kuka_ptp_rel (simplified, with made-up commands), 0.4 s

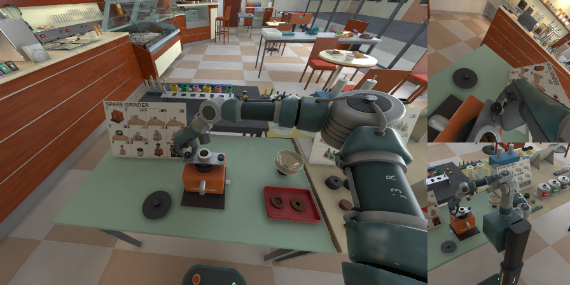R joints 99 18 -104 93 114 -44 -26, 479 145 200, -1 0 -100, -3 100 0, 9, tips 13 30 124, 16 64 125, 7 44 64, -10 41 57, -22 41 52. Torso joints 692. Base. Head 6 46. Camera 136 6 635, 69 7 -72, 10 -99 0

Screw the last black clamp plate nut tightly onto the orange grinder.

PTP_REL {A1 12.94, A2 -3.99, A3 -14.00, A4 9.23, A5 -24.46, A6 12.33, A7 53.83}
GRIP(0.0)
SET_ring({ring_x -0.9, ring_y 0.7, ring_z -0.7})
